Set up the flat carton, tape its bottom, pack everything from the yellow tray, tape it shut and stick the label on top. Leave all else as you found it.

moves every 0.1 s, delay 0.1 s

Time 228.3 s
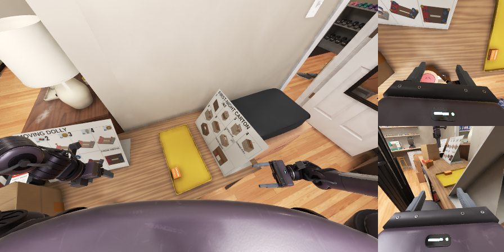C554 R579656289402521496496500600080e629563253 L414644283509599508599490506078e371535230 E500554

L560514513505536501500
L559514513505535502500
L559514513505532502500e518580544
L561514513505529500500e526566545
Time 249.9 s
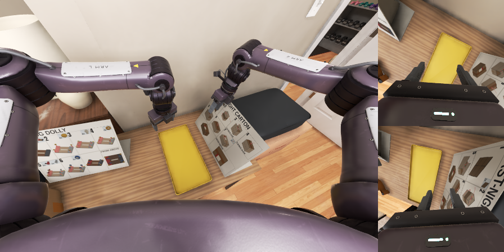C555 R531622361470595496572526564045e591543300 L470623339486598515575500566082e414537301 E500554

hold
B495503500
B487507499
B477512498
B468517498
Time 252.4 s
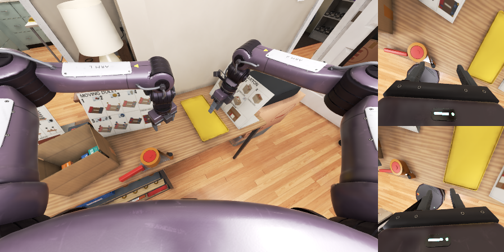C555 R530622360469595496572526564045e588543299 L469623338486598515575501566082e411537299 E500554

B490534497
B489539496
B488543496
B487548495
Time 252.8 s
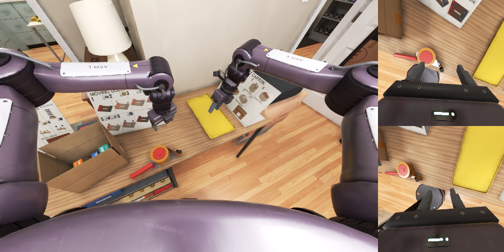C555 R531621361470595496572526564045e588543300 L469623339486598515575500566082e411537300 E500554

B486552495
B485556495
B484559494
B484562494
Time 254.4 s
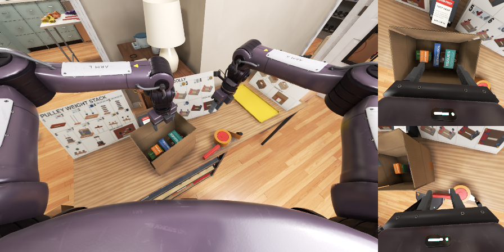C555 R531621361470595496572526564045e589543300 L470623339486598515575500566082e412537300 E500554

B487545495
B489541496
B491536497
B492530497
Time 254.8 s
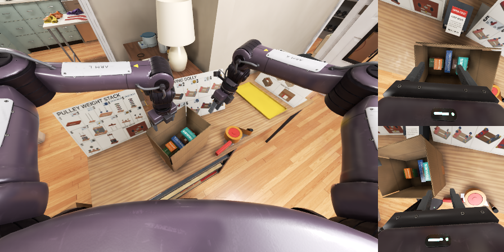C555 R531621361470595496572526564045e590543300 L470623339486598515575500566082e413537301 E500554

B493524498
B495518498
B497512499
B498506499
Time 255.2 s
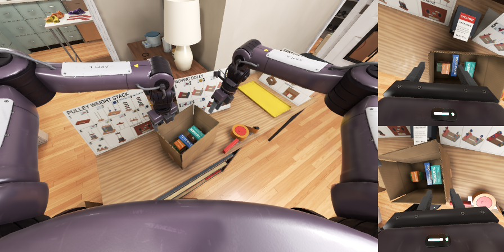C555 R531621361470595496573526564045e592543301 L470623339487598515575500566082e415537301 E500554

hold
hold
hold
hold
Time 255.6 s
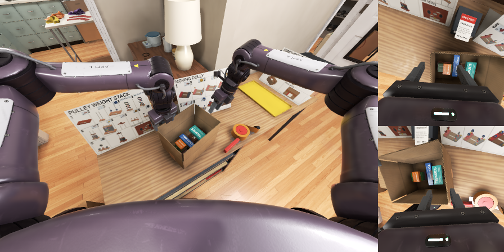C555 R531622361470595496572526564045e591543300 L470623339486598515575500566082e414537301 E500554

hold
R502510500 L500503498502501494528e490499495
R505522502500499500500 L501509497503501490500e483497491
R504526501 L500525493502499495500e497498498
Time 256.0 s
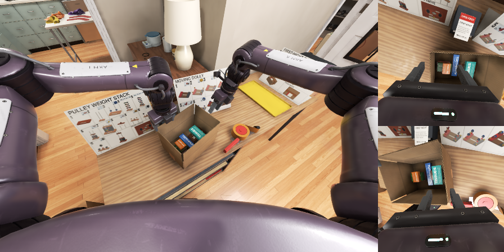C555 R532625361470595496572526564045e591545301 L470624339492598517575495566082e410536299 E500554

R502525499501499500500 L499539491499498502500e514507508
R501526497500499500500 L502536495498498506500
R499523496500499500500 L505524501499499506500
R498513496 L504511502
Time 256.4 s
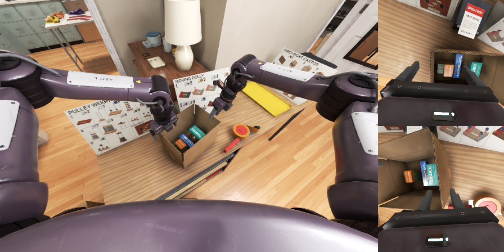C555 R533636361470595495571526565045e590550302 L471638337488598516574498568110e418540303 E500554

L501503499500500501500
hold
hold
L499499499
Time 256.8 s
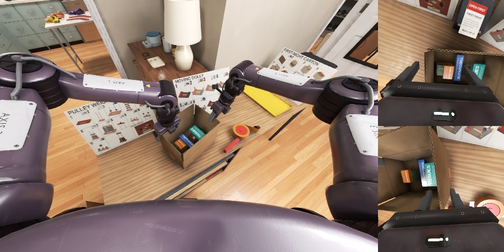C555 R532639361470595495571526566045e590551302 L471640337486598516574499568110e419540303 E500554

hold
L499499500
L498499500
hold
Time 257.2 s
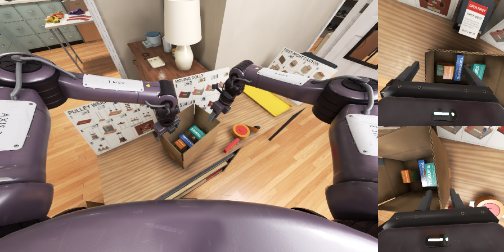C555 R532639361470595495571526566045e590550301 L471640337486598516574499568110e418540303 E500554

hold
hold
R496499495 L506499502
R491498491500500501500 L512499507499499501500
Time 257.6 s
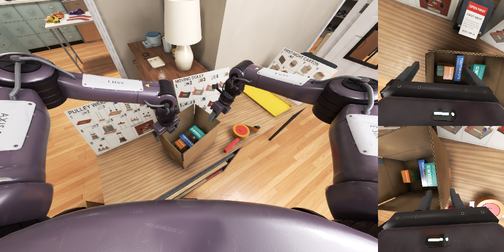C555 R532639361470595496571526566045e590551301 L471640338486598516574499568110e419540304 E500554

R485498485498500503500 L517498513
R480500480495500505500 L521498517
R478505479492500508500 L522502517
R478511479491500510500 L520505516
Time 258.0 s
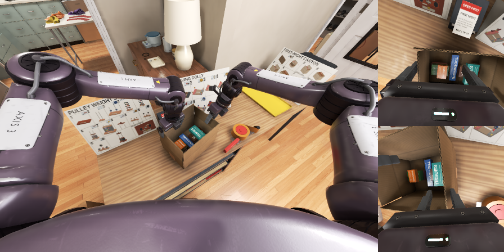C555 R525638354465593491570533564045e591553301 L478640344485598514573502568110e430542307 E500554

R480518481490500512500 L515505512
R483523485489500512500 L511505509
R488526490491499510500 L511508509
R493526494493499508500 L512511510
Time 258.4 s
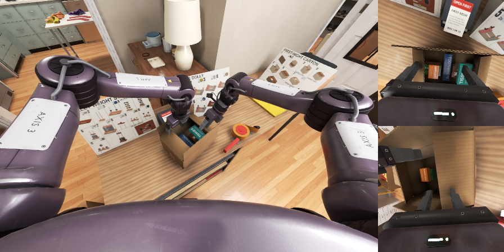C555 R518646348450584477563553557044e588562302 L484643350485598514573502568110e437545308 E500554

R496518497 L511512510
R498516497499500503500 L509512509
R499515497 L506509506
hold
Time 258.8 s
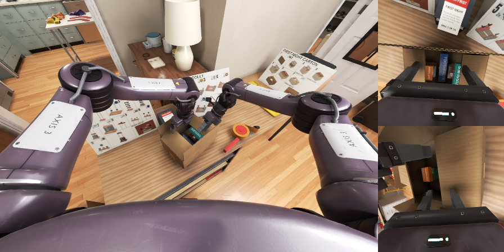C554 R517652347448581473560558555044e585564303 L488648354485598514573502568110e443548309 E500554

hold
L500498499
hold
hold
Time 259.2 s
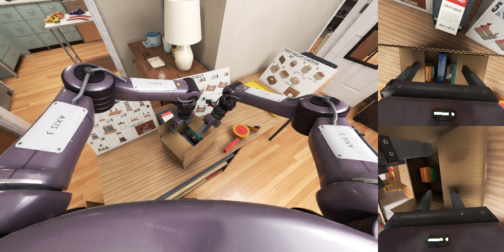C555 R517652347446580473559559555045e585564302 L489648353485598514573501568110e442548309 E500554

L502504501
L503509502
L504514503
L505518503
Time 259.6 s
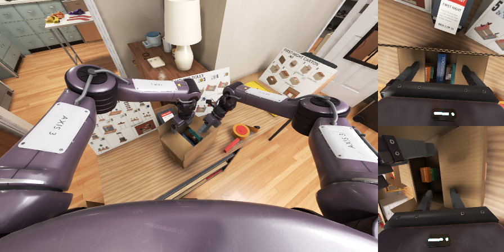C555 R517652347446580473559559555045e585565302 L489651354485598514573501568110e445551309 E500554

L504517502
R500499499 L503512501
R501488499 L501506500
R502473501
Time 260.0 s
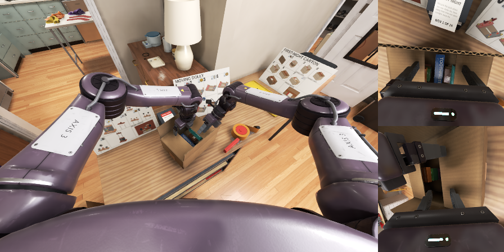C555 R517652346446580473559559555045e586564302 L491657355485598514573501568110e447554308 E500554

R504457503502502501500
R504447502505503502500
R505448492508505503500
R505456480511507504500
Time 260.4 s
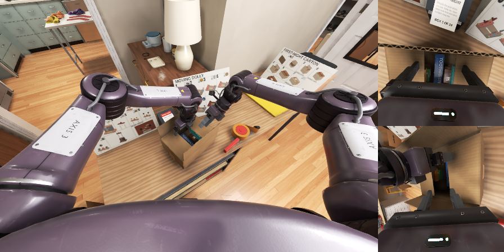C555 R518632347443580479560557556045e599556296 L491657355485598514573501568110e447554308 E500554

R506474465513508505500
R505490454512507505500
R503502458508505503500
R501508470504503502500e516502477
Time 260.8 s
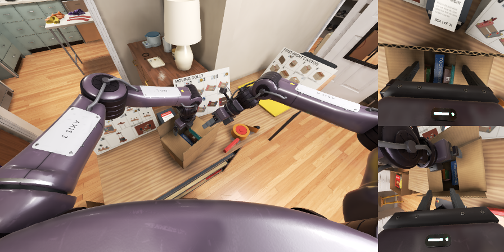C555 R521623332437578501563550559045e618558277 L491657356485598515573501568110e447554309 E500554

R499507485
hold
hold
hold
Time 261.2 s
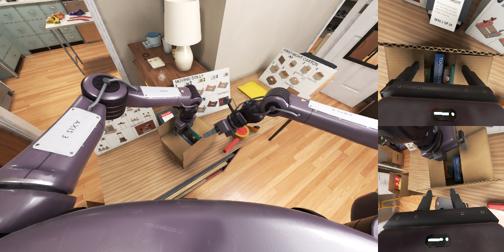C555 R522626327436577503564550559045e620558274 L491657356485598515573501568110e447554309 E500554

R499499499
hold
hold
R498499499
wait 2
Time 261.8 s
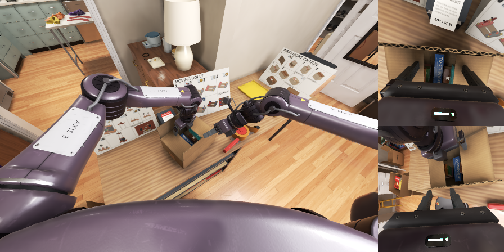C555 R521626327436577503563550559045e620558274 L491657356485598515573501568110e447554309 E500554

hold
R496500503
R492501506
R491506507
R492512507
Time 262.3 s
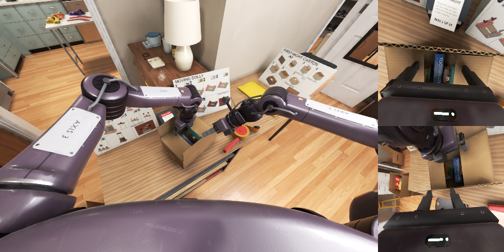C555 R519626329436577503563550559045e618559277 L491657356485598515573501568110e447554309 E500554

R491510508
R490505509
R487507512501501501500
R483510517503502502500
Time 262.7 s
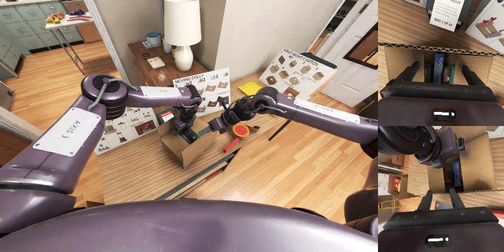C554 R515629333436577504563550559044e614561282 L491657356485598515573501568110e447555309 E500554

R481516519504504504500
R482521519505505505500
R489528513505505505500
R497533506504504504500
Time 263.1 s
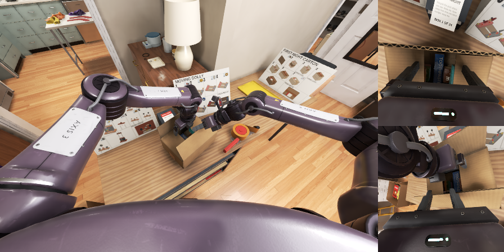C554 R508635342431571513563550560044e611567284 L491657356486598515573501568110e447554309 E500554

R502536501
R501533500
R501529498
R501524496
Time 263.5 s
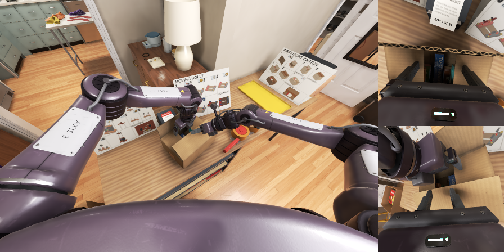C555 R507648344429568517563550560044e608573284 L491657356486598515573501568110e447554309 E500554

R502515496
hold
hold
L499483499500500500497
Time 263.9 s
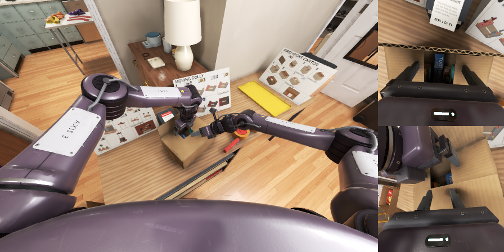C555 R507652344429568517563550560044e608575284 L491657356486598515573501568110e447554309 E500554

Re499501501 L499465499501498499500e493478501
L499452499502486496500e488474500
L499447498502473492500e485470498
R502504496 L496452498502463488500e482468496
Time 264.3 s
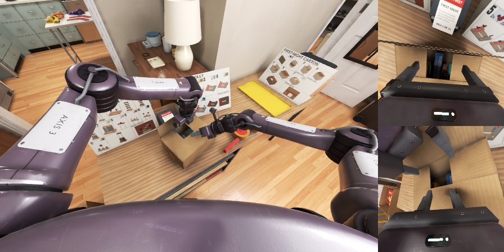C555 R507652343429568517563550560044e608575284 L491642355488598515562496578107e441543308 E500554

Re499499503 L492462497502458487497e477472495
L484474494500456487500e467486493
L476485492499456487497e460500493
L470497491498456487500e455511491
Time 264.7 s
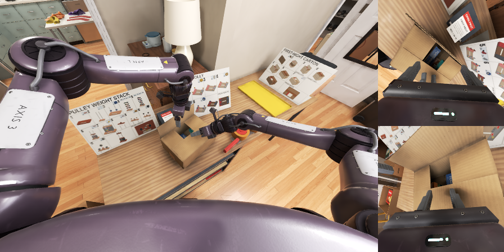C555 R507651344429568518563550560044e608574284 L486627354499599513501487599101e426535305 E500554

L470508491497457487497e458519490
L477527492496460489500e469526492
L488540493496466491497
L503526488497480495500
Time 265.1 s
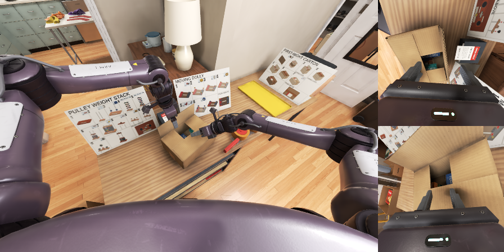C555 R508651344429569518563549560044e609574284 L476634351509599511441497580095e412545301 E500554

L515505481499494498497
L521498477
L520503476500500500497
L519510478
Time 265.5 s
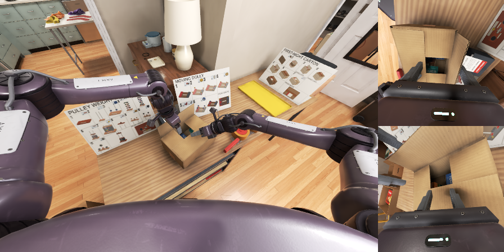C555 R507651344429569518563549560044e608574284 L482638343511599511432500573089e413548302 E500554

L519516480500501500497
L516523482
L514527484498501499497
L509529488498500499500
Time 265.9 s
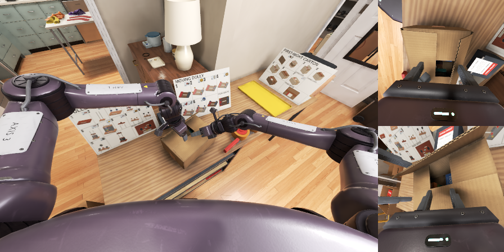C555 R507651344430569518563549560044e608574285 L489645336510599512432498573084e417553304 E500554

R501501497498501500500 L505530492499500499497
R503488497496502499500 L501525496
R508474497493504498500 L499518498499500499497
R526473498486510495500 L498510499
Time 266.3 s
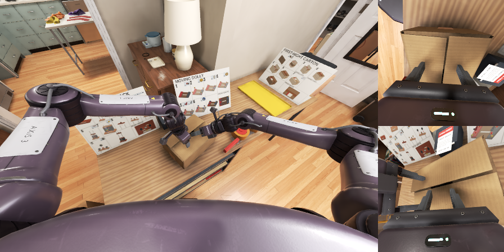C555 R508648343430570516565551557045e610571284 L491655333511599511432500573079e418558304 E500554

R542479499479516493500 L498506499500500500497
R549490501476520492500
R548500501475521491500 L498505499500500500497
R545505500476522491500
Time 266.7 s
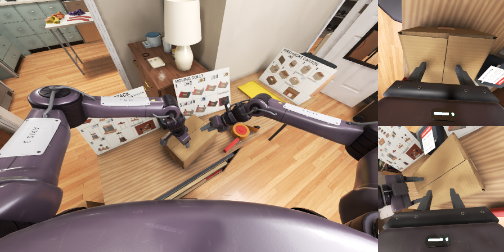C554 R526641344442581509580556521045e613565282 L491656334512599511432500573074e418559304 E500554

R543508500478522490500e497491506 L497505500500500501496
R543511500479523488500
R542513500480524487500
R542516500482524487500 L497504500500500500500
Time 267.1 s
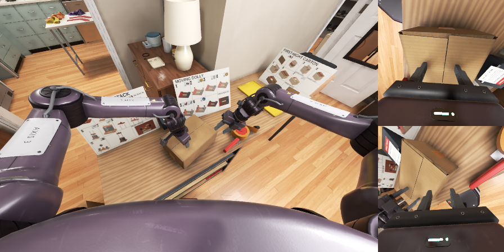C554 R546645344457590499587542475045e612562284 L491656333511599511432500573070e418559304 E500554

R542518500484525487500
R543525500485526486500
R540532500487524485500e483504516
R528534499490518488500e481504517
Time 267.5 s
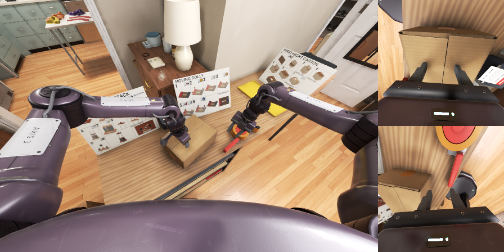C555 R565656345473596489575513435045e607564288 L491656333511599511432500573070e418559304 E500554

R514530499494511492500
R505519499497505495500
R501506499499502498500
hold
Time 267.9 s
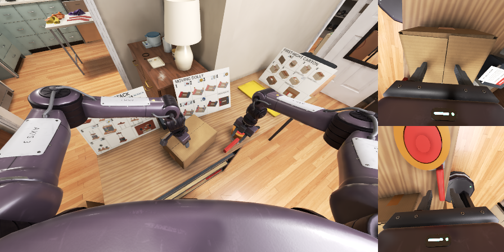C555 R571666345482597484565500424045e603566292 L491656333511599510432500573070e418559304 E500554

hold
R499510501
R500522502
R500532501
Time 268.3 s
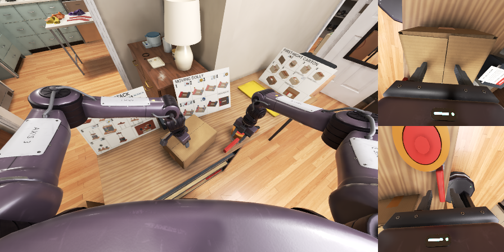C554 R571670345482597484565500424045e601569293 L491656333512599511432500573070e418559304 E500554

R500537501
R499533500
R499523499
R499511499
